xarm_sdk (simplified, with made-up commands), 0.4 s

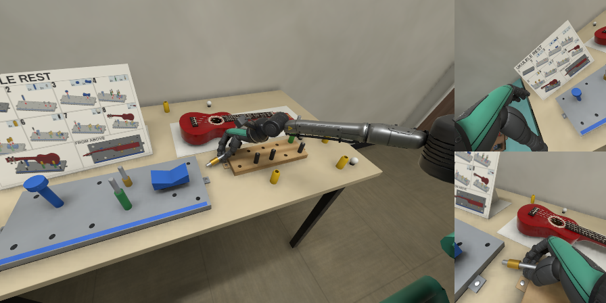R 568 -191 24, -7 46 -89, 99 11 -2, 5, tips 15 36 125, 24 57 126, 6 57 125, -10 40 62, -21 40 56. L 448 419 325, 0 -1 -100, -100 0 0, 96, tips 15 12 123, 21 -106 124, 4 -106 125, -13 -107 122, -28 -104 102. Base. Head -20 36. Camera 140 -30 471, 68 -28 -68, -34 -94 5
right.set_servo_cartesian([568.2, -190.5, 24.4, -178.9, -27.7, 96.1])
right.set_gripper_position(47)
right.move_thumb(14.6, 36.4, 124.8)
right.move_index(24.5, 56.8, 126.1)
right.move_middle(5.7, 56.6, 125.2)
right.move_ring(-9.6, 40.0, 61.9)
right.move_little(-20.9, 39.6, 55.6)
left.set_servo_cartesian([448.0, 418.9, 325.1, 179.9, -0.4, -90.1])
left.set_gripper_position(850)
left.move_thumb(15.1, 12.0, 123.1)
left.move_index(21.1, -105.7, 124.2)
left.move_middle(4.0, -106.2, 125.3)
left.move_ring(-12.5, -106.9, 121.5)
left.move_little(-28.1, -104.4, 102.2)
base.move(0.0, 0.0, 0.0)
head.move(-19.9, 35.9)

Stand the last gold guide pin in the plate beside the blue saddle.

right.set_servo_cartesian([568.4, -190.3, 51.1, -178.9, -27.6, 96.1])
right.set_gripper_position(0)
right.move_thumb(16.1, 48.1, 121.0)
right.move_index(22.9, 50.1, 123.8)
right.move_middle(5.5, 52.3, 123.0)
right.move_ring(-9.5, 39.9, 57.6)
right.move_little(-20.7, 39.9, 52.6)
left.set_servo_cartesian([448.1, 418.9, 325.1, 179.9, -0.4, -90.1])
